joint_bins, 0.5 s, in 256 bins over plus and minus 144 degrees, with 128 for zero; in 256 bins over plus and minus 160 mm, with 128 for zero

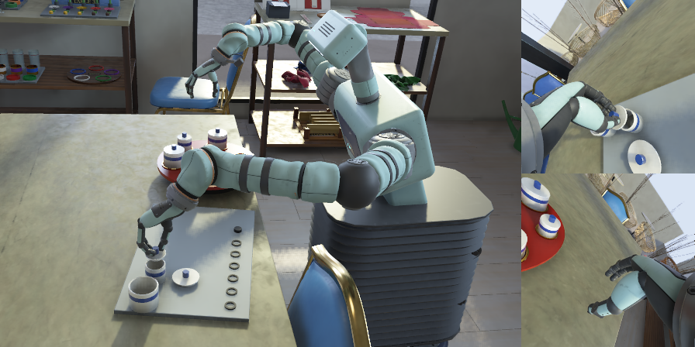R joints 127 107 -90 119 -113 74 -161, 558 -333 151, 0 0 -100, 100 9 0, 57, tips 13 4 105, 17 74 105, 3 74 105. L joints 112 84 -86 85 97 -70 66, 700 390 93, -1 0 -100, -97 -26 1, 6, tips 13 -29 104, 17 -49 105, 3 -46 106. Torso joints 65. Base. Camera 676 1303 765, -17 -86 -48, -99 16 7

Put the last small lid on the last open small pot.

128 128 128 128 128 128 128 182 128 128 128 128 128 128 128 128 128 128 128 128 128 128 128 128 0 127 131 129 128 126 129 128 128 128 128 128 128 128
